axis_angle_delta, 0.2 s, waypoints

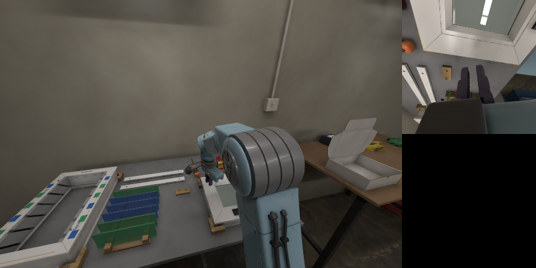R 493 29 116, 0 0 -100, -93 -38 0, 13. Camera 30 165 558, 90 -20 -40, -22 -98 0

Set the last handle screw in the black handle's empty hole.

position: 2.2 4.7 0.0; rotation: 0.00 -0.01 1.00 24.6
